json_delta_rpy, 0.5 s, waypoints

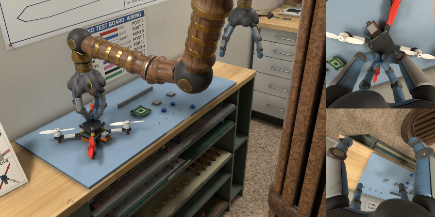R 602 -354 1061, 0 0 -100, 0 100 0, 195, tips 0 -110 179, 109 0 179, 0 109 179, -109 0 179. L 634 357 955, 1 0 -100, -55 83 -1, 14, tips 0 17 179, 16 0 178, 1 -17 179, -18 -1 179. Base. Camera -449 736 1598, 73 -47 -49, -55 -83 -3

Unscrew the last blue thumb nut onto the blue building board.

{"right": {"position": {"x": 0.0, "y": 0.2, "z": 0.1}}, "left": {"position": {"x": 0.7, "y": -0.2, "z": 0.4}, "rotation": {"roll": 0.1, "pitch": 0.4, "yaw": 60.1}, "grip": 0.00, "thumb": {"thumb_x": 0.0, "thumb_y": -9.0, "thumb_z": -4.7}, "index": {"index_x": -10.9, "index_y": -2.4, "index_z": -6.0}, "middle": {"middle_x": -2.1, "middle_y": 12.9, "middle_z": -7.0}, "ring": {"ring_x": 12.1, "ring_y": 2.0, "ring_z": -6.3}}, "base": {"forward": -0.1, "left": 0.0, "turn_left": 0.0}}
